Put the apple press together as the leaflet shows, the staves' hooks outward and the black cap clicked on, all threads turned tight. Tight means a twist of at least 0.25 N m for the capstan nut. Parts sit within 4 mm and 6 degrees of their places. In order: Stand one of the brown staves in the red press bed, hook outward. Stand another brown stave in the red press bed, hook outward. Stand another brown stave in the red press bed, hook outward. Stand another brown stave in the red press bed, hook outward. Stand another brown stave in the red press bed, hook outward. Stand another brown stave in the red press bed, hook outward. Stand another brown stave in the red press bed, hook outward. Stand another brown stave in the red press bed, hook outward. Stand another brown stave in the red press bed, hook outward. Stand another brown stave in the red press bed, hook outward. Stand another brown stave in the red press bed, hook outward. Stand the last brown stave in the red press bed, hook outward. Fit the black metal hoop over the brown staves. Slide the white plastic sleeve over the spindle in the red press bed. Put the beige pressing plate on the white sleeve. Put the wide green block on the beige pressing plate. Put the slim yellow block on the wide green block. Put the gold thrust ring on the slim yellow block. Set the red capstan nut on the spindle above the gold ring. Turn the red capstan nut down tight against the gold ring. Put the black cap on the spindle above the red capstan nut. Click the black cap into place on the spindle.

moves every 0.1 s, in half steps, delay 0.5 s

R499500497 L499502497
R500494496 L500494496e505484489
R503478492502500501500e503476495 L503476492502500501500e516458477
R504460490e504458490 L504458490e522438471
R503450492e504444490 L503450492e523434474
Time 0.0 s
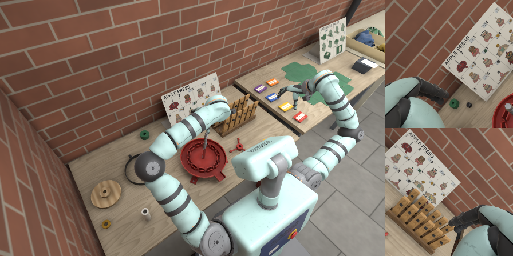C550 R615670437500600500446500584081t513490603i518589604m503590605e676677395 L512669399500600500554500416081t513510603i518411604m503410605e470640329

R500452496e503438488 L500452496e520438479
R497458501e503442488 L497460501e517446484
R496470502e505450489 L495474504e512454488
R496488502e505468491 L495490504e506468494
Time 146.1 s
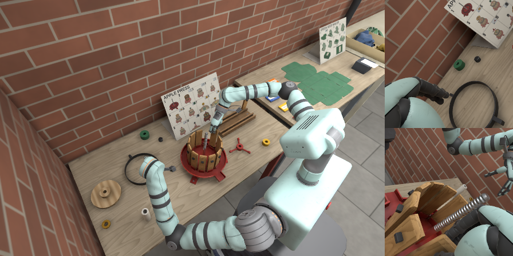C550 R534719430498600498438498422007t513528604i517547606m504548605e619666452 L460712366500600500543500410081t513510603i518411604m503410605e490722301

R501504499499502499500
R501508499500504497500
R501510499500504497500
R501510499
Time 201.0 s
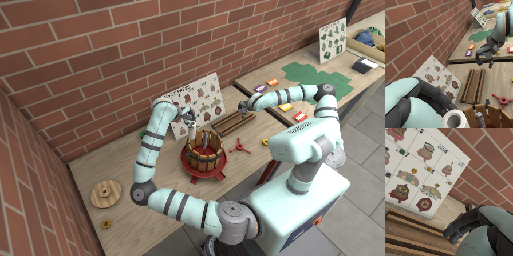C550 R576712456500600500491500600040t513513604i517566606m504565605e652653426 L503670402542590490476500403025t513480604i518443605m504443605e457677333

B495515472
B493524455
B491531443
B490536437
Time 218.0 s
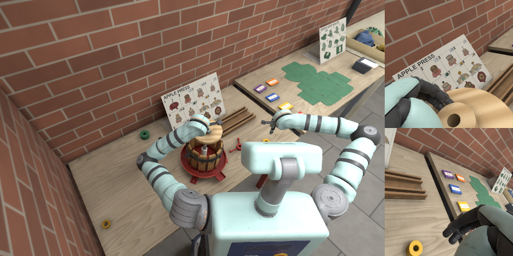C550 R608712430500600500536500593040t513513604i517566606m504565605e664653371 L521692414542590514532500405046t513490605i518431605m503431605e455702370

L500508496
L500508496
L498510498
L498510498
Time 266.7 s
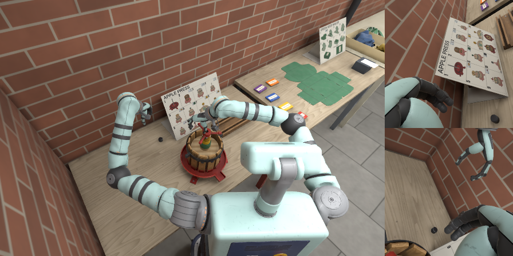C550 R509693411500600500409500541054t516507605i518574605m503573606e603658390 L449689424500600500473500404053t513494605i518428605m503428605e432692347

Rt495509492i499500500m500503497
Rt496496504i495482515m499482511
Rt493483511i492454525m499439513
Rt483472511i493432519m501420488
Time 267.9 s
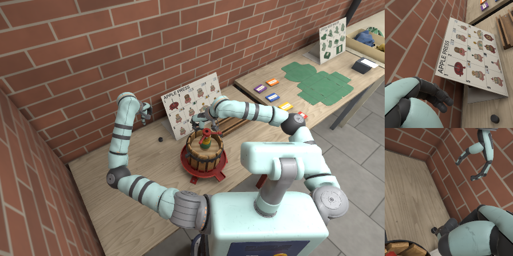C550 R509693411500600500409500541000t524544570i513547606m505538567e603658390 L449689424500600500473500404053t513494605i518428605m503428605e432692347

R502538524
R510532530
R519522540
R533512543
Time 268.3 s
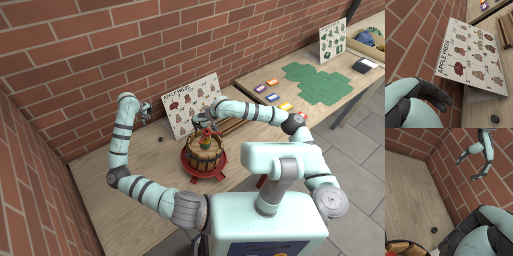C550 R509695412500600500409500541000t518538568i514542605m505537563e603660390 L449689424500600500473500404053t513494605i518428605m503428605e432692347

R549504541e532504504
R566502527
R578502505i500499500
R576502479
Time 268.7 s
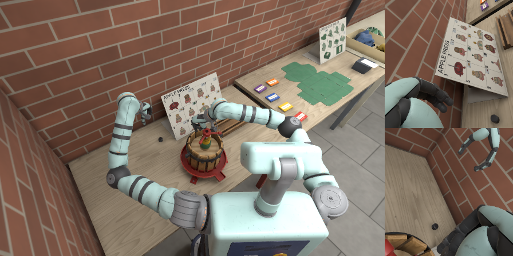C550 R510702418500600500409500541000t518537568i515540605m505537563e603665391 L449689424500600500473500404053t513494605i518428605m503428605e432692347

R567500453
R545502433
R519502420
R489502422
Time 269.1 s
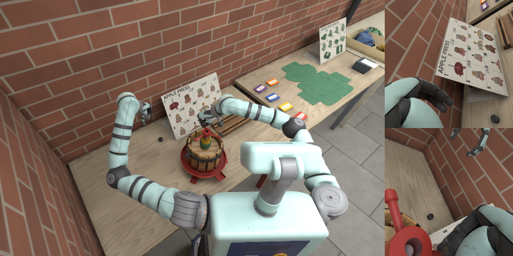C550 R522703426500600500409500541000t518537568i515541605m505537563e615666392 L449689424500600500473500404053t513494605i518428605m503428605e432692347

R461504429i500499500
R439504449
R426502475
R426502503
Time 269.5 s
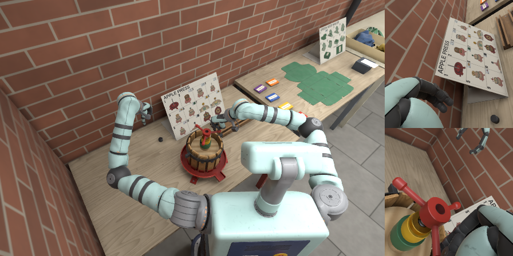C550 R533703415499600500409499541000t518537568i515540605m505537563e628664391 L449689424500600500473500404053t513494605i518428605m503428605e432692347

R432504531
R449502555i499502501
R475502572
R503502576i499503501
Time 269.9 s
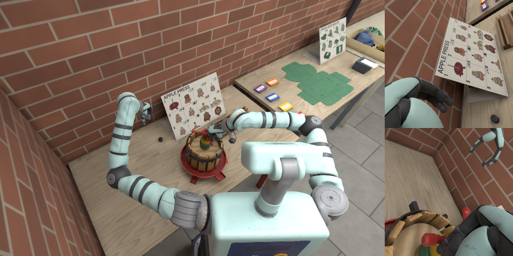C550 R524703402500600500409500541000t518537568i515538604m505537563e617661391 L449689424500600500473500404053t513494605i518428605m503428605e432692347

R531502570
R557502555
R574502533
R580502505
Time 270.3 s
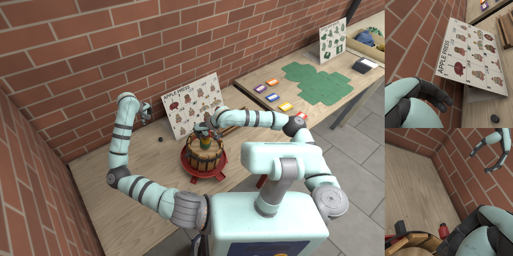C550 R510704411501600499409501541000t518537568i515539604m505537563e604665391 L449689424500600500473500404053t513494605i518428605m503428605e432692347

R578502475
R563502451
R541504431i500498499
R513504420i500497499e528478494
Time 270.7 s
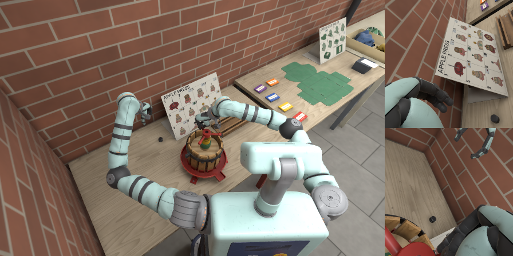C550 R518704425500600500409500541000t518537568i514542605m505537563e611668392 L449689424500600500473500404053t513494605i518428605m503428605e432692347

R485502420
R459502433
R439502453i500498499
R426502479
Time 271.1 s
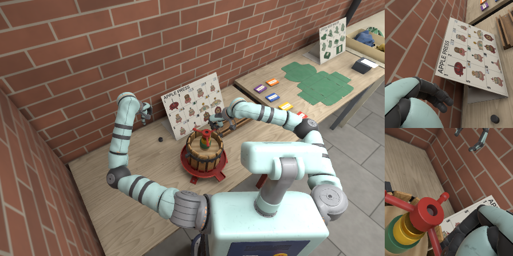C550 R532704419499600500409499541000t518537568i514543605m505537563e626667391 L449689424500600500473500404053t513494605i518428605m503428605e432692347

R424504507i500499500
R433504535
R451504557
R479502572i499502501
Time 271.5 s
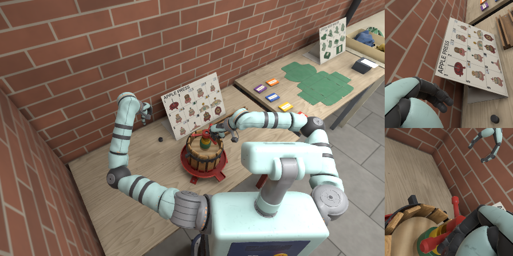C550 R527705404500600500409500541000t518537568i515540604m505537563e621663392 L449689424500600500473500404053t513494605i518428605m503428605e432692347

R509502576i499503501
R535502569i499503501
R559502555i499503501
R574502529
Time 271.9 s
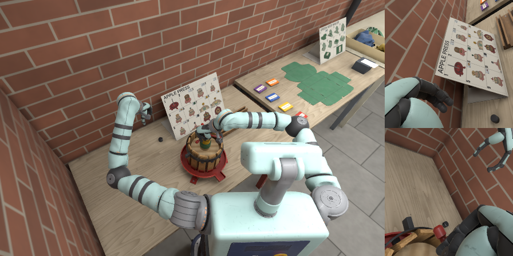C550 R512705407501600499409501541000t518537568i515537603m505537563e605665391 L449689424500600500473500404053t513494605i518428605m503428605e432692347

R580502501
R576502473
R563502447
R537502429i500498499
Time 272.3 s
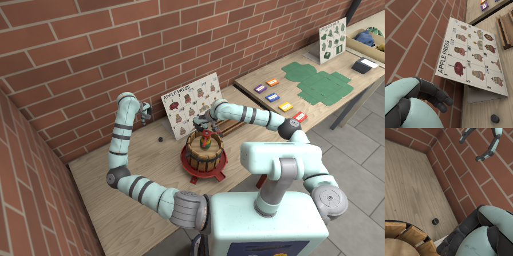C550 R515706423500600499409500541000t518537568i514540604m505537563e607669392 L449689424500600500473500404053t513494605i518428605m503428605e432692347

R509502420
R481502424
R455502433i500498499
R435504455i500498500
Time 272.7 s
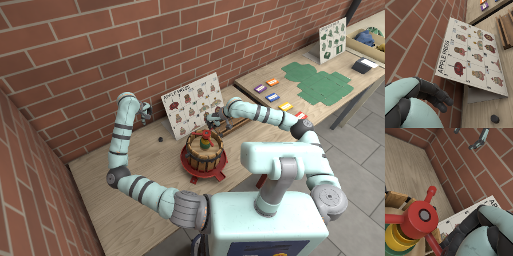C550 R530706422500600500409499541000t518537568i514543605m505537563e624669392 L449689424500600500473500404053t513494605i518428605m503428605e432692347

R424504483
R426504511i500499500
R435504537i500499500
R457502559i500501500
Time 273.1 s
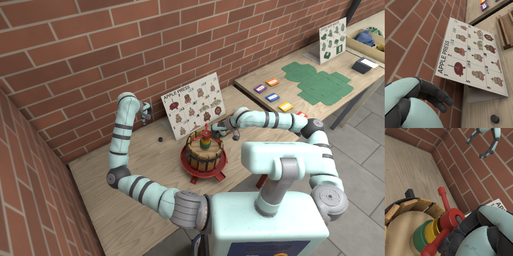C550 R530706406500600500409500541000t518537568i514541604m505537563e624665392 L449689424500600500473500404053t513494605i518428605m503428605e432692347

R483502574i499503501
R511502576i500502500
R539502569
R561502551
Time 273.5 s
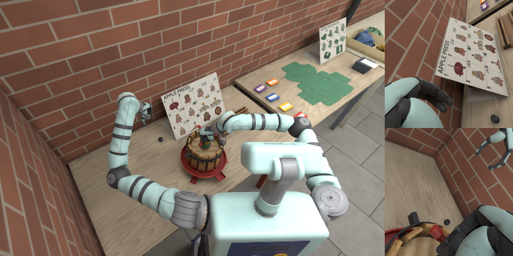C550 R514707405501600499409501541000t518537568i515538604m505537563e608666392 L449689424500600500473500404053t513494605i518428605m503428605e432692347

R578502525i499502501
R580502495i499501500
R574502469i499503501
R557502445i499503501e568486495
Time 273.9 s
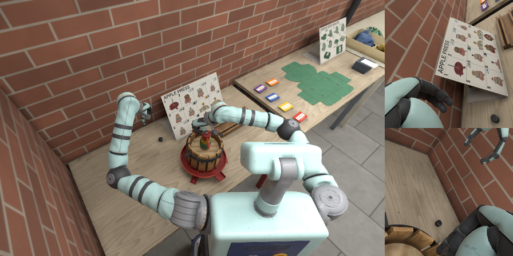C550 R512707420500600499409501541000t518537568i515538604m505537563e605670392 L449689424500600500473500404053t513494605i518428605m503428605e432692347

R535502427
R505502420
R477502422i500499500
R453504437
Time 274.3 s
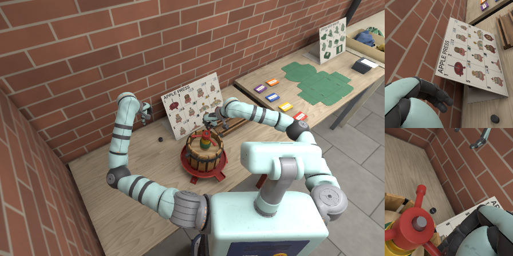C550 R528707424500600500409500541000t518537568i515539604m505537563e621671392 L449689424500600500473500404053t513494605i518428605m503428605e432692347

R433504459i500498499
R424502487
R426502515i500499500
R439502535
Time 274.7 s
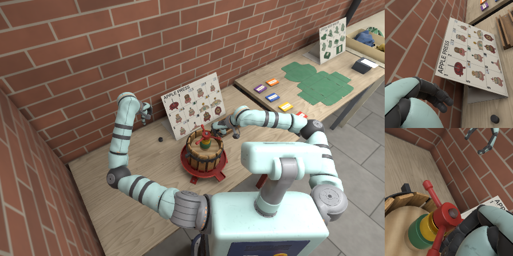C550 R532708409500600500409499541000t518537568i514543605m505537563e626667392 L449689424500600500473500404053t513494605i518428605m503428605e432692347

R459504545i500499500
R479502538i500501500
R496500518i499503501
R502500502i499502501
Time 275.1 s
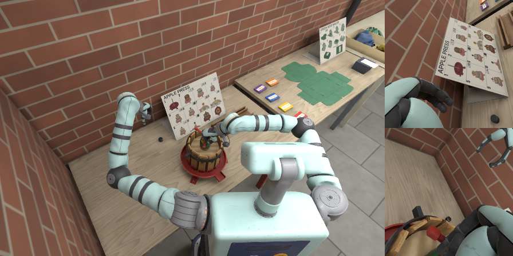C550 R518708403500600500409501541000t518537568i515539604m505537563e611666392 L449689424500600500473500404053t513494605i518428605m503428605e432692347

hold
Ri499502501
R502502502
R500502506i499502501
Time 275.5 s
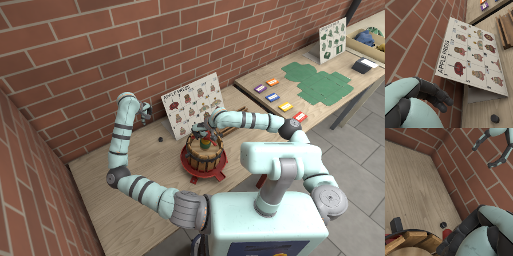C550 R509708411500600499409501541000t518537568i515538604m505537563e604668391 L449689424500600500473500404053t513494605i518428605m503428605e432692347

R500500508
R502500510
R504502510
R504502510i500501500
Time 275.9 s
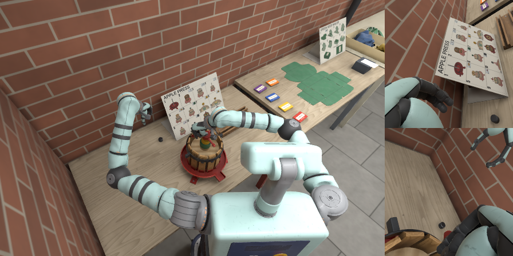C550 R509708411500600500409500541000t518537568i514540605m505537563e604668391 L449689424500600500473500404053t513494605i518428605m503428605e432692347

R502500510i499500500
R504500510i499502501
R506502510
R506500512i500502500
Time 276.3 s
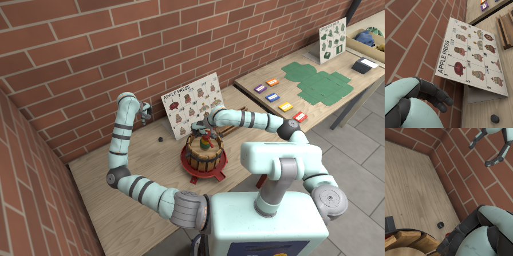C550 R509708414500600500409500541000t518537568i514541605m505537563e603669391 L449689424500600500473500404053t513494605i518428605m503428605e432692347

R506500514
R508500514
R510500514i499503501
R512500516
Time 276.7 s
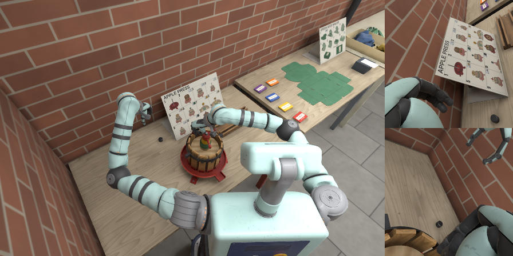C550 R509708416500600500409500541000t518537568i514540605m505537563e603669391 L449689424500600500473500404053t513494605i518428605m503428605e432692347

R502500498
Ri498504501
Ri499504501
Ri499504501
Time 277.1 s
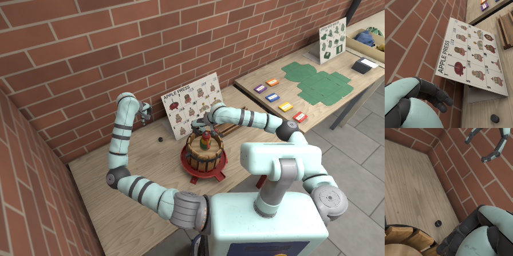C550 R509709417500600499409500540000t518537568i515538604m505537563e603670391 L449689424500600500473500404053t513494605i518428605m503428605e432692347

hold
hold
R504470500i498505501 L506522508t500495500i500505500m500505500
R506442500 L508548520i500503500m500501500
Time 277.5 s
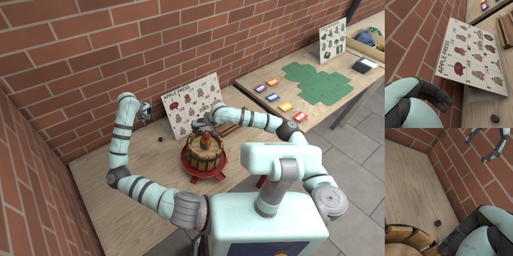C550 R509709417500600500409500541000t518537568i515539604m505537563e602670391 L449689424500600500473500404053t513494605i518428605m503428605e432692347

R518442502500504500500 L510574530t500498500m500501500
R536456501500508500500i500502501 L513594538t500498500i500502500m500501500e532564518
R568470505500516500500i500501500 L515604544t500493500i500505500m500504500e540568521
R600484510500524500500i500499500 L515606546t499499500i500501500m500501500e542562521
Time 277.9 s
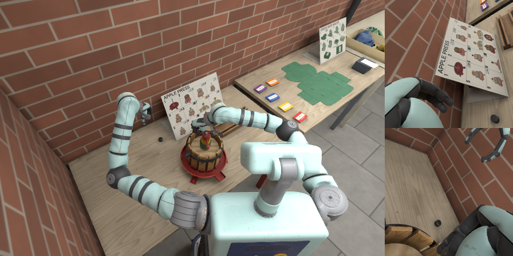C550 R509708417500600500409500541000t518537568i515540604m505537563e602668391 L449690424500600500473500404053t513494605i518428605m503428605e433693347

R618490512500526500500 L515608546t500494499i500504500m500502500e544556519
R622492512500528500500 L515608546t500502500i500499500m500501500e546550519
R622492512500528498500 L515608544t500502500m500501500
R622494514498528498500 L513608544
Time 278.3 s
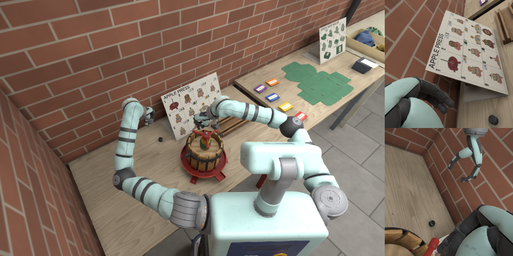C550 R515696418500600500411500545000t518537568i514541605m505537563e610662391 L451707432501600500473500404045t513489605i518432605m503431605e439705351

R622494514498528500500 L511602542
R622494514498528500500 L511592538
R622494512498526498500 L508572524
R622492512500526498500 L504550510m500499500
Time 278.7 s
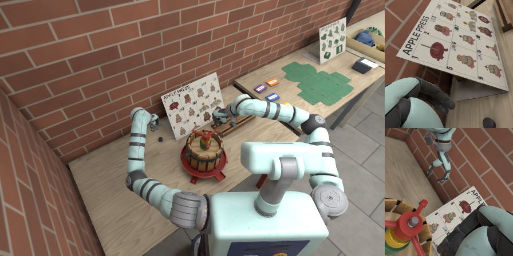C550 R540694421499600501422499562000t518537568i514540605m505537563e633658389 L454731443501600499473500404039t513486604i518435605m504433605e448716355

R620492512500528498500 L502528500
R620494512498528498500 L500508498
R616494512500528498500
R608494512500526500500
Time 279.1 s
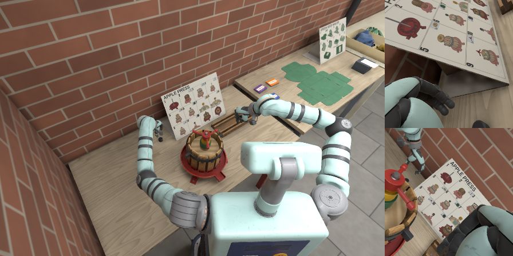C550 R566692425499600500436499577000t518537568i514540605m505537563e653656380 L456752452501600499473499404042t513488604i518433605m504433605e456720359

R584496509500522500500
R560498505500516498500
R530500502500508498500
R508500500
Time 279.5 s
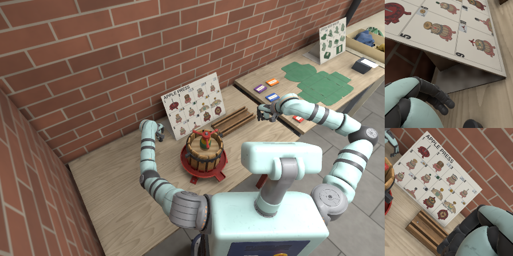C550 R592690428500600500453500589000t518537568i514540605m505537563e669655368 L456757452500600500473500404042t513488604i518433605m504433605e457721359

hold
hold
hold
hold
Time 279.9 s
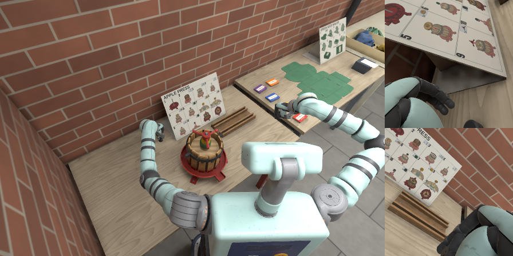C550 R609689430500600500467500594000t518537568i514540605m505537563e674655361 L456757452500600500473500404042t513488604i518433605m504432605e457721359

R498502498 L498500498
hold
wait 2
L502522498
L502542500t500499500i500501500m500502500
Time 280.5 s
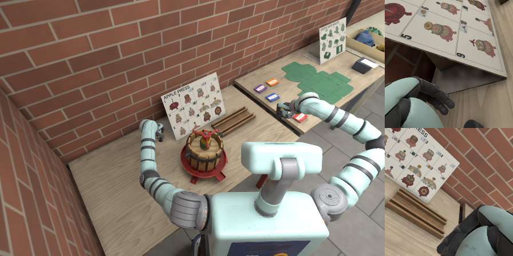C550 R609689430500600500467500594000t518537568i514540605m505537563e674655361 L456757453500600500473500404042t513488604i518433605m504432605e457721359

L500550500t500496500i500502500m500501500
L500546500t500498500m500502500
L500526498t500495500i500505500m500505500
L502508498t500496500
R500500496 Lt500496500i500504500m500505500
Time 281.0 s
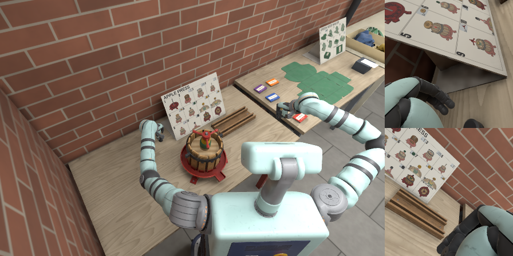C550 R609689430500600500467500594000t518537568i514540605m505537563e674655361 L456760453500600500473500404042t513488604i518433605m503433605e458722359

Lt500496500i500504500m500505500
Lt500496500i500504500m500505500
R500502498 Lt500496500i500504500m500505500
Lt500496500i500504500m500505500
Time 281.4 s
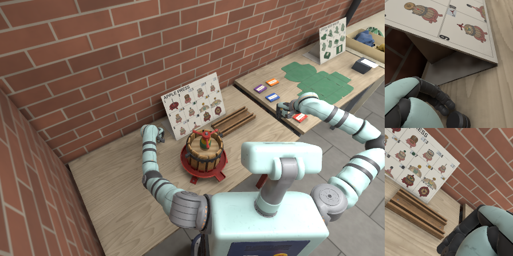C550 R609689430500600500467500594000t518537568i514540605m505537563e674655361 L456768453500600500473500404035t513484605i518437605m504436605e460723359

Lt499500500i500504500m499500500
Lt500496499i500501500m500501500
Lt500491498i500503499m500502499
Lt501489498i500504499
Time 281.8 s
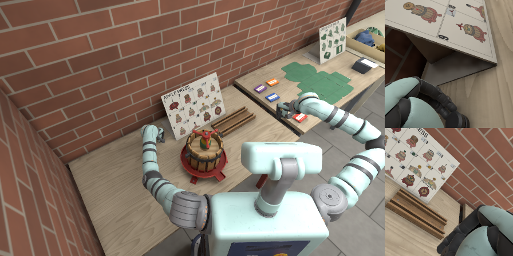C550 R609689430500600500467500594000t518537568i514540605m505537563e674655361 L456768453500600500473500404025t513480605i518442605m504442605e460723359

L500498498t501492498i500503499
L500482496t500492498i499505499m500504499
L504464492500502500500
L514446480500512500500
